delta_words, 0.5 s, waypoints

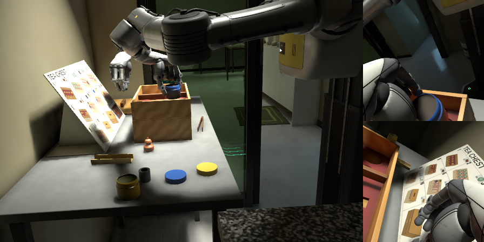R -253 220 1221, -3 100 -9, -33 -9 -94, 19, tips 16 33 134, 26 68 136, 7 68 135, -11 43 71. L -42 197 1013, 22 97 -3, -72 14 -68, 32, tips 13 -16 134, 16 -80 135, 7 -48 68, -11 -46 60. Base. Camera 372, -2 30 95, 100 5 0

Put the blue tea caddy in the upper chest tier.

R up 1 near 1 open 1t500499500i500500500m500500500r500500499 L right 2 down 24 away 2 cw 1 close 14t502479496i502520496m500500500r500501501 B499500500
